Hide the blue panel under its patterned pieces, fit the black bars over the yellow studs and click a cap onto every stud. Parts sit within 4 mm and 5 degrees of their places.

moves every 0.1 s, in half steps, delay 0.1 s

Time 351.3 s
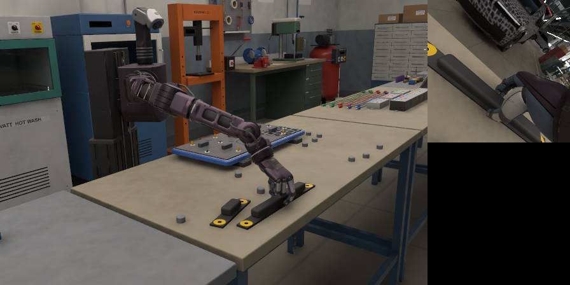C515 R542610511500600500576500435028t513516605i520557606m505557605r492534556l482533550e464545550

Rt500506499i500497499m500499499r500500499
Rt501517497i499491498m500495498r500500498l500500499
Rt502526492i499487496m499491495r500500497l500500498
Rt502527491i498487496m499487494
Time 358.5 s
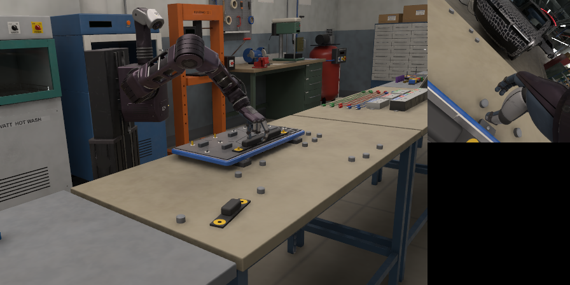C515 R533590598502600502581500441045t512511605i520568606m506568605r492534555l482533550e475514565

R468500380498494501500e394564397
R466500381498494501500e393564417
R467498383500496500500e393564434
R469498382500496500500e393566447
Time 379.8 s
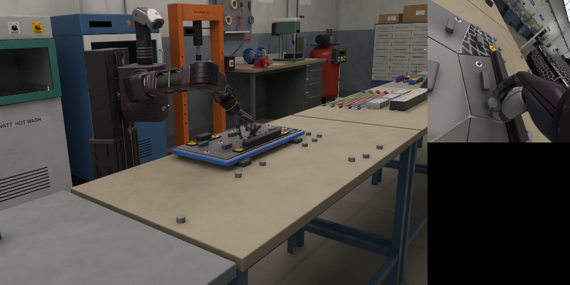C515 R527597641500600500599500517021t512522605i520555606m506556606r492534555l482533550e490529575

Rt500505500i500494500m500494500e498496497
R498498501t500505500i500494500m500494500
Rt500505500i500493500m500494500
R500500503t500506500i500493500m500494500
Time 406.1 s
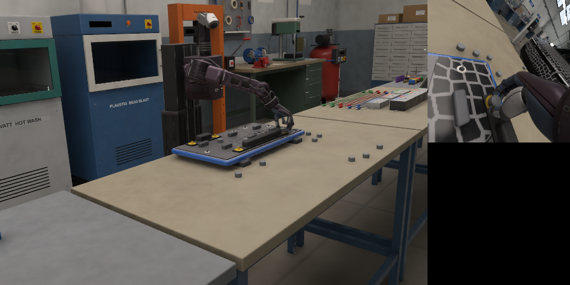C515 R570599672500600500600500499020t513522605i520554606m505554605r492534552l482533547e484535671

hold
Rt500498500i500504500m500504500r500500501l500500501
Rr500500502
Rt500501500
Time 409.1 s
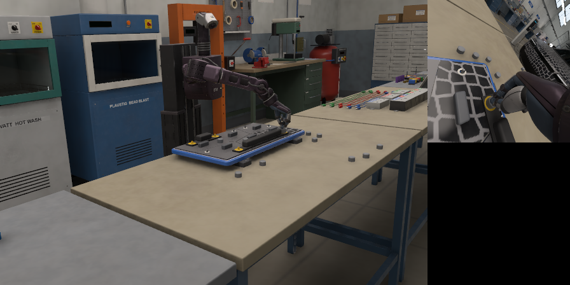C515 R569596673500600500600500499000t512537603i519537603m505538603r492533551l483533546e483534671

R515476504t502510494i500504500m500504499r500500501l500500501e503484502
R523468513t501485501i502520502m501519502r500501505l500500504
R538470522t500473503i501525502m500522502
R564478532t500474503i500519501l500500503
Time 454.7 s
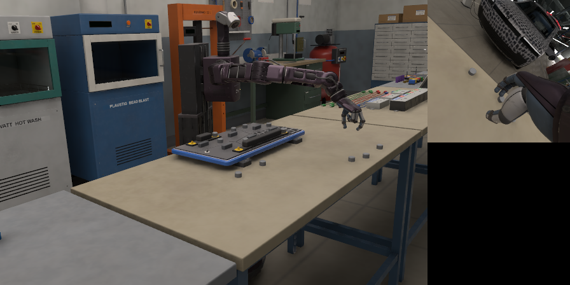C515 R641590637500600500582500443039t513513605i520565605m505565605r492534556l482533550e559538663

B534490530
B520494517
hold
hold
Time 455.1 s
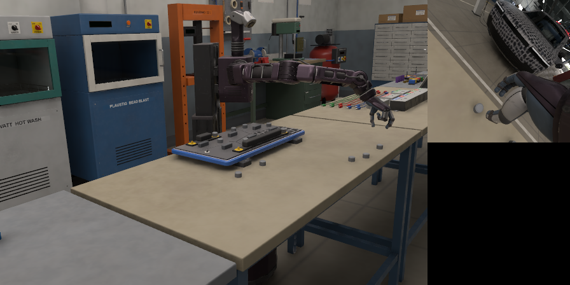C515 R662590641499600500586501450039t513513605i520565605m505565605r492534556l482533550e574537660

hold
hold
hold
R501502502
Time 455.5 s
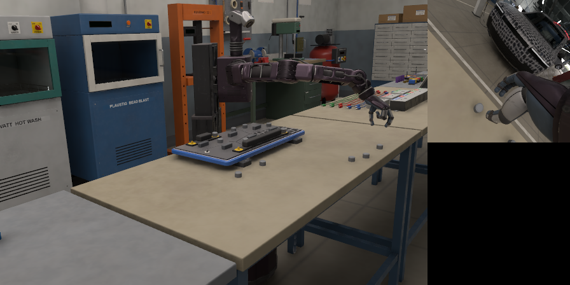C515 R660590641500600500586500449039t513513605i520565605m505565605r492534556l482533550e574537661

hold
hold
hold
hold
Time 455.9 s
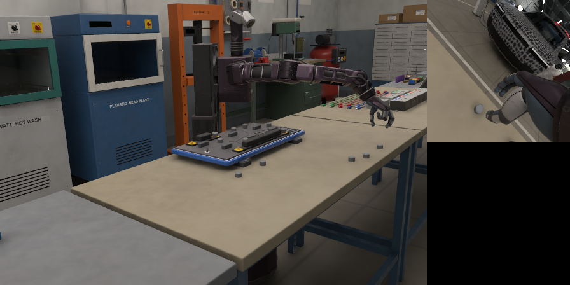C515 R661590641500600500586500449039t513513605i520565605m505565605r492534556l482533550e574538661

R500528500t500504500i500499500m500499500
R502558499t500506500i500498500m500498500r500500498l500500499
R502580496t500504500i500499500r500499500l501500500
R503582498t500499500i500499500l500500501
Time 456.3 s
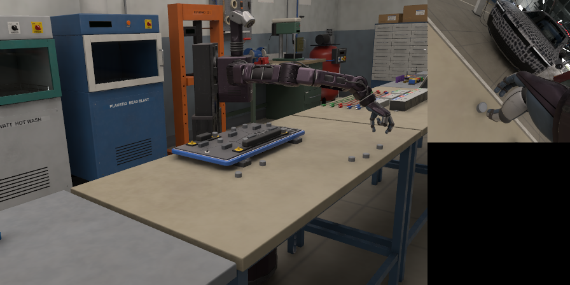C515 R661600640500600500586500449033t513518605i520564605m505564605r492534555l482533549e575543662

R502570499r500500501l500500501
R498550501t500505500i500495500m500495500
R497526502t500505500
Rt500505500i500495500m500495500
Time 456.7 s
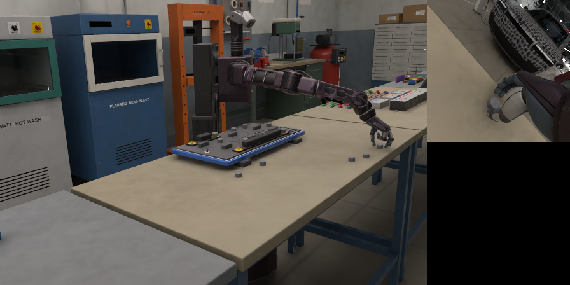C515 R662611639500600500586500449027t513520605i520560605m505560605r492534556l482533550e577550664

Rt500505500i500495500m500495500
R500498503i500495500m500495500
Rt500504500i500495500m500495500
Rt500499500i500495500m500499500
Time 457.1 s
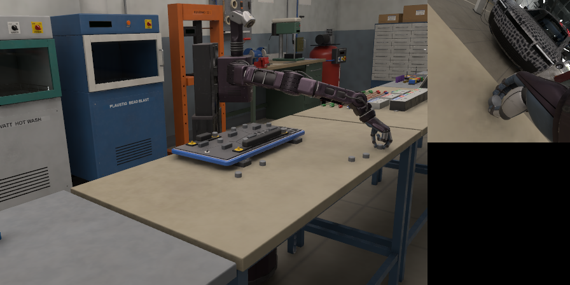C515 R662612639500600500586500449020t513523605i520555605m505556606r492534556l482533550e577550664

Rt500503499i499499500m500498499
R497496502t500506499r500500498l500500498
R497482502i499499499m500497499
R497464502t500506499r500500497
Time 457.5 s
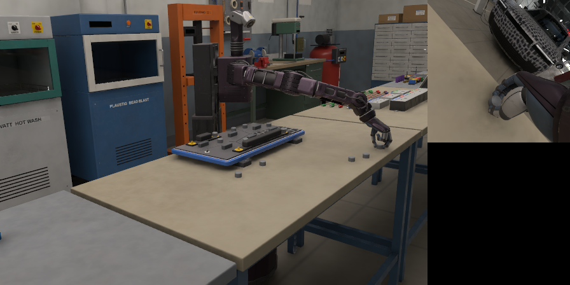C515 R662611639500600500586500449018t513524605i520555606m505555605r492534554l482533549e577549664

R494440505499498498500l500500498e485460483
R489420508500494500500
R476416518500484500500
R464428526500476500500
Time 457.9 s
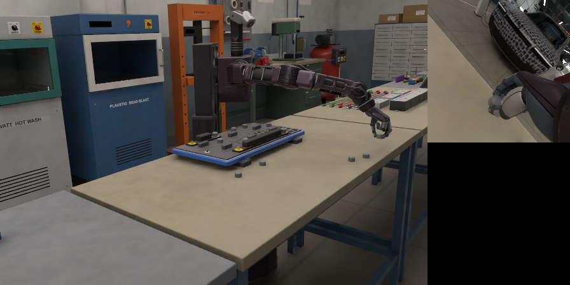C515 R660599640500600500588500452018t513524605i520555605m505555605r492534552l482533547e575543661

R452450533500468500500
R441468538500460500500
R431486545500452500500
R425494550501448502500
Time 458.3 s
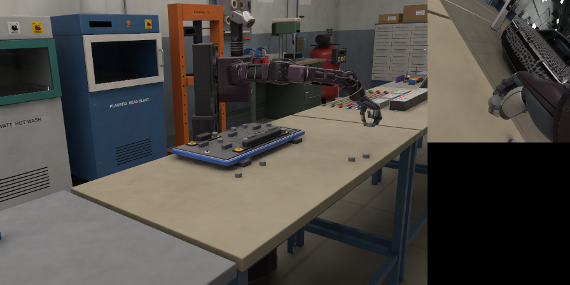C515 R650590647500600499597499474018t513524605i520555605m505555605r492534552l482533547e563537653

R422498552501446502500
R420500553501444502500e428506473
R420500553503444500500e435506478
R420500553503446500500e440510482
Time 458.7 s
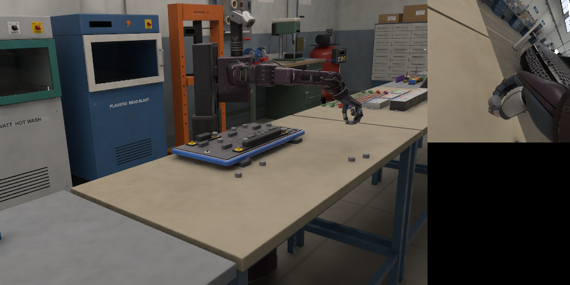C515 R635589657500600499599500512018t513524605i520555605m505555605r492534552l482533547e548538646

R420500553500446500500e441508486
R422500552500446500500
R423500554501444502500
R422500552501444502500
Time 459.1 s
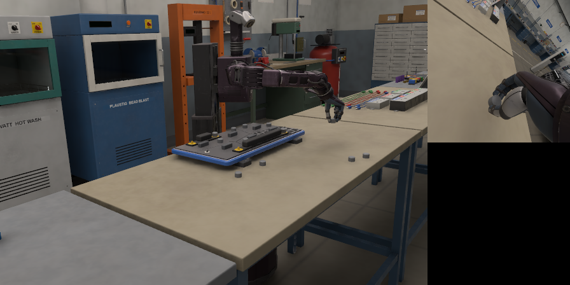C515 R617589669501600499585500552018t513524605i520555605m505555605r492534552l482533547e533540642

R422502552501444502500
R422500552501446502500
R422500552501446502500
R423502551501446502500
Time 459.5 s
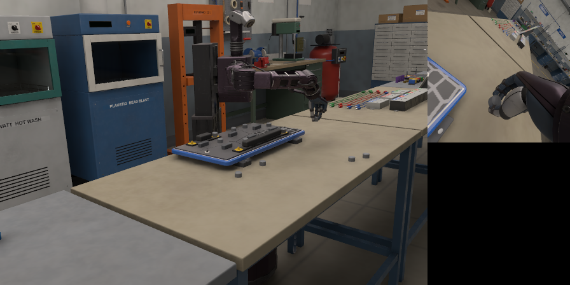C515 R603589678501600500564500577018t513524605i520555605m505555605r492534552l482533547e527542642

R424504553501446502500
R423506554501444502500
R422508552501446502500
R425510550501448502500
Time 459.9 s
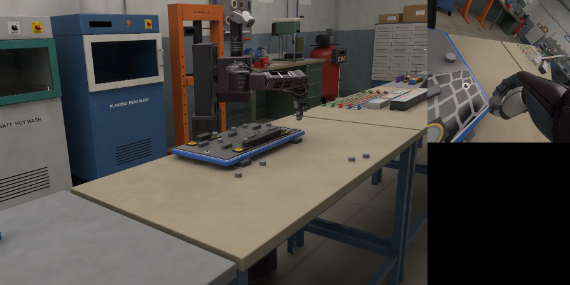C515 R587590688501600500530500595018t513524605i520554605m505555606r492534552l482533547e522543642

R437508543500456500500
R455508533501466502500
R474504519501480502500
hold
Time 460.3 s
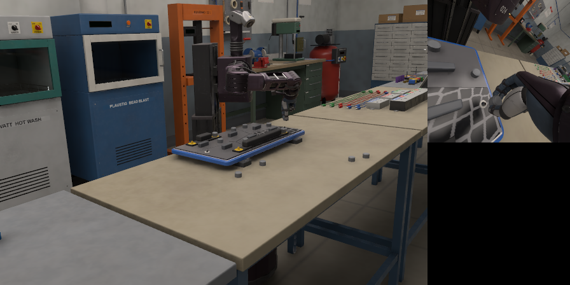C515 R575592696500600500502500600018t513524605i520554605m505555606r492534552l482533547e520543642

hold
R501500502
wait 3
R502502503
hold
hold
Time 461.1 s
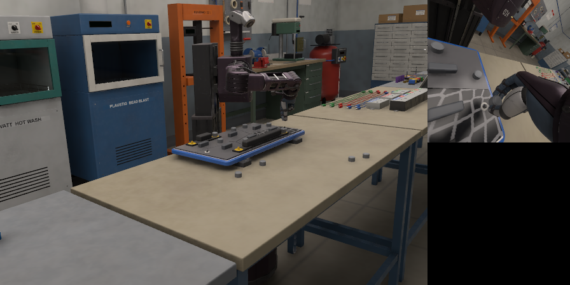C515 R575592696500600501501499600018t513524605i520554605m505555606r492534552l482533547e520544642

hold
R498514501
R498530501498500501500
R498534501
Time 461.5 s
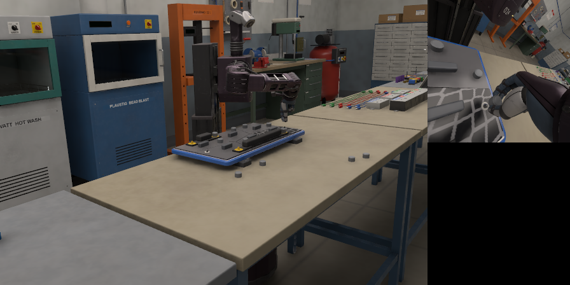C515 R575595696500600500501500600018t513524605i520554605m505555606r492534552l482533547e520544642

R500530503
R500526503499500498500
R500522503
R501512502
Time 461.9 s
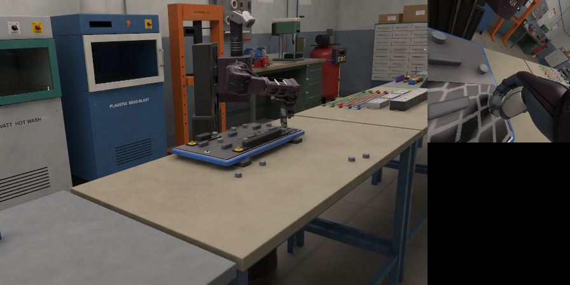C515 R575600696500600500501500600018t513524605i520554605m505555606r492534552l482533547e521545642

R501504502
hold
hold
Rt499502499i500499500m500498499
Rt501500500i500500501m500500501
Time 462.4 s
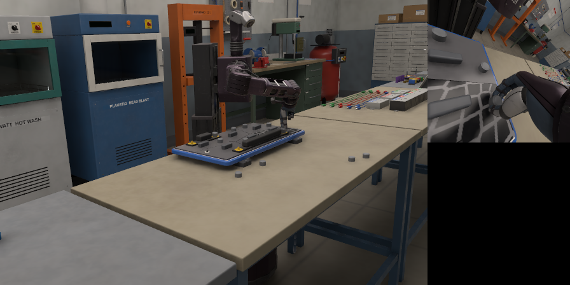C515 R575601696500600500501500600018t513524605i520554605m505555605r492534552l482533547e521545642

Rt500498500i500502500m500502500
Rt500496500i500505500m500505500
Rt500494500i500506500m500506500r500500501l500500501
Rt500496500i500504500m500504500r500500502
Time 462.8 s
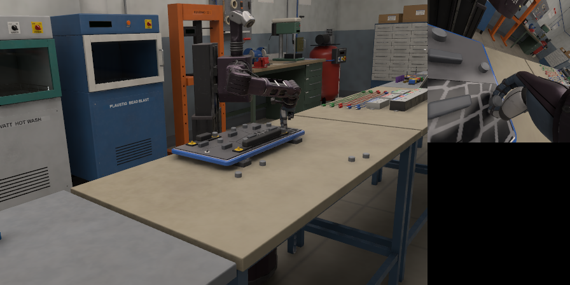C515 R575601696500600500501500600026t513520605i520558605m505559606r492534552l482533547e521545642

Rm500501500
Rr500500502l500500501
R501490502l500500502
R501472502t500501500
R501468502t500507500i500495500m500494500
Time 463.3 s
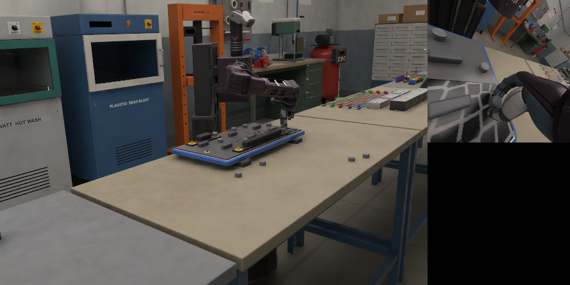C515 R575600696500600500501500600030t513518605i520560605m505560606r492534555l482533549e521545642

R501478502
R501490502t500506500i500495500m500494500
Rt500506500i500495500m500494500
R501498502t500505500i500495500m500494500
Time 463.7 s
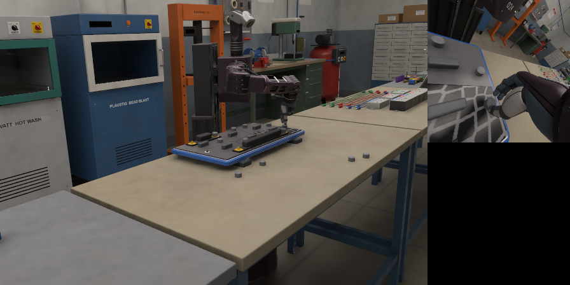C515 R575596696500600500501500600017t513525605i520555605m505554606r492534555l482533550e521544642

R501500502t500505500i500495500m500494500
R501502502t500506500i500495500m500494500
R500504503t500506500i500495500m500494500
R500506503t500506500i500494500m500494500
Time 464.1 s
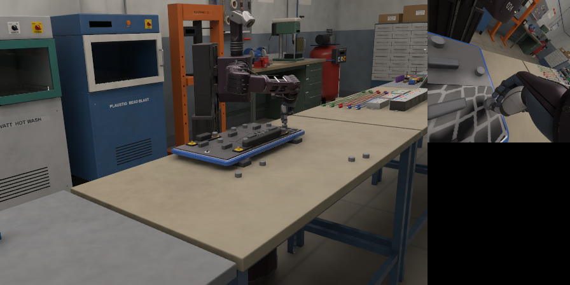C515 R575596696500600500501500600006t513530605i520549606m505548606r492534555l482533550e521544642

R500508503t500505499i500494499m500496499
R501512502t500506498i500497499m500496498
R501516502t501516494i498493497m499492496r500500499l501500499
R500524503t503531483i496486493m498486491r500500497l501500498
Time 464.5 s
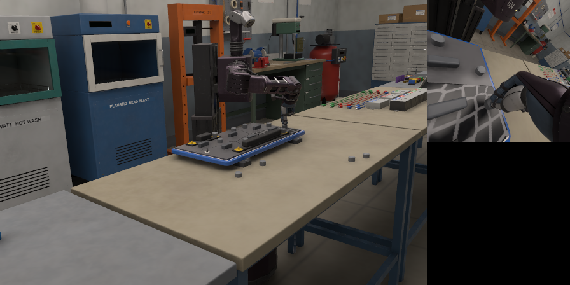C515 R575597696501600500501500600000t513535605i520544605m506542605r492534555l482533550e521544642

R500530503t505538475i495482490m498483488
R501532504t505537476l501500498
Ri496485492m498487491r499500498l500500498
Ri496486492r499500498l500500498
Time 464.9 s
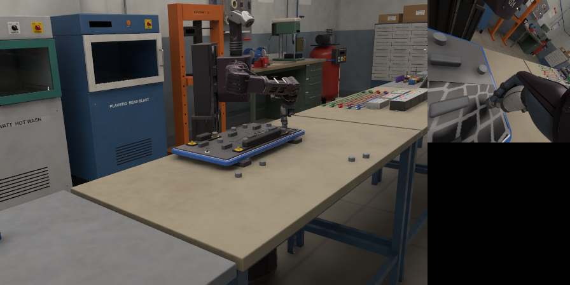C515 R575598695501600499501501600000t513538604i519540604m505537603r492534552l483533548e521544642

Rr500500498l500500498
Rt505534478m499488492r500500498
R502528506t505534479i497487493m499489492r500501498l500501498
R502514506i496486492
R504498505
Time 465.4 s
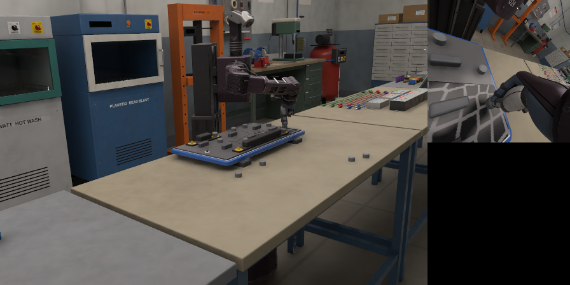C515 R575598695501600499501501600000t512537604i519540604m504537603r492534549l482534544e521544642

R507482502503502500500t503522488i499495496m500497496r500500501l500499501
R509466496503508500500t501498498i500511501m501514501l500500501
R516462478500518500500t500478501i500524502m501524503r500499505l500499504
R528470460500528500500t499474502m501520503
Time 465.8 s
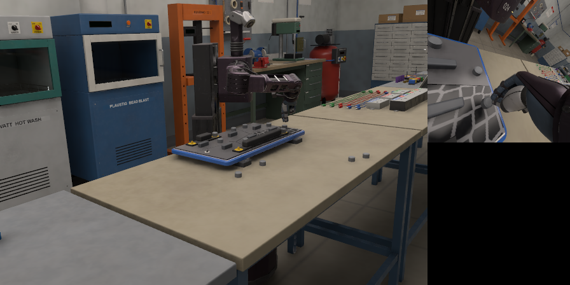C515 R577592694500600500507500600002t514535603i520551605m506549604r492534551l482533546e520544642

R542482445500540500500m499516502
R550492436500548500500r500500503l500500501
R554498431500552500500r500500502l501500501
R555500430500552500500l501500501
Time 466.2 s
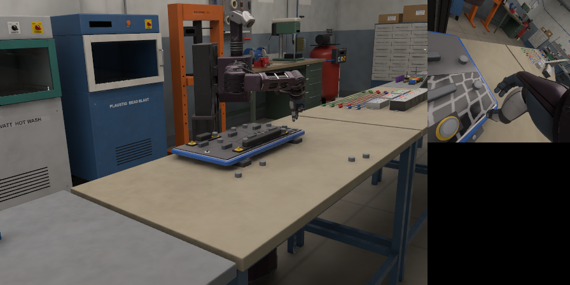C515 R585590683500600500533500594037t513515605i520564606m505565606r492533555l482533548e517544642

R555500430499552498500l500500501
R555500430497552500500l500500501
R554500428497552500500
R554498428499552498500
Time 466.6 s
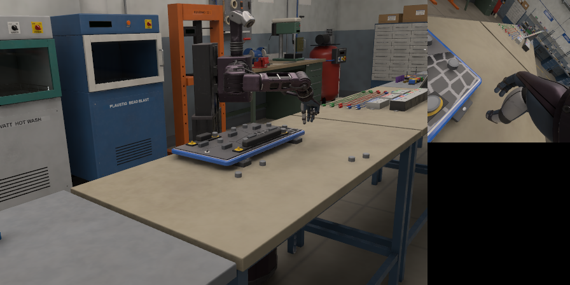C515 R596590668499600500565500576039t513514605i520564606m505565606r492533555l482533550e517544642

R555498430499552498500
R554500431500552500500
R554500431500552500500
R555500430497554500500
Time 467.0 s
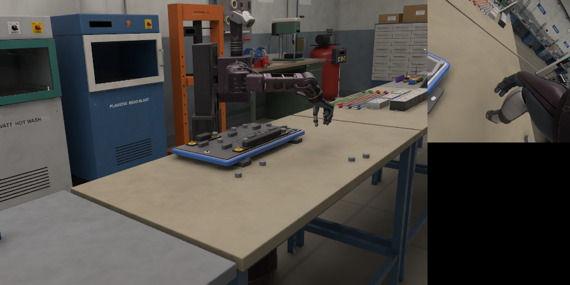C515 R607590652499600501588500547039t513514605i520565606m505565606r492533555l482533550e521543642

R555500430497554500500
R555500430497554500500
R555502430499552498500
R557504432499552498500
